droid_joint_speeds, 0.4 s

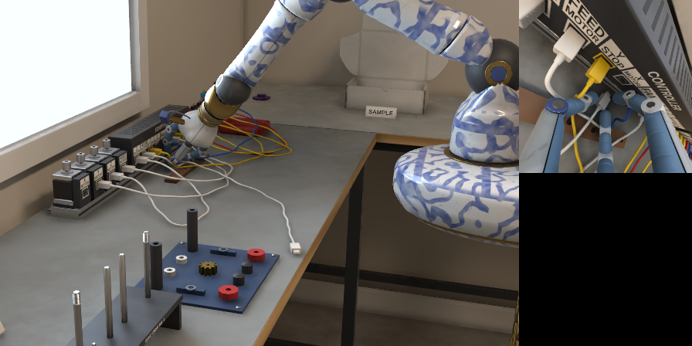R joints -4 56 -9 88 65 -9 15, 740 -81 24, 64 -25 -73, 3 -94 35, 26, tips 0 -21 147, 19 11 147, -18 10 146. Torso joints 583. Base. Camera 111 1491 527, 25 -92 -31, -96 -27 2

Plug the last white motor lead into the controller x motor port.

[0.07, -0.01, 0.07, 0.00, -0.10, 0.00, -0.02, 0.88, 0.000, 0.015, 0.000, -0.010, -0.008, 0.000, 0.013, -0.001, 0.001, 0.000, 0.000, 0.000, 0.000]
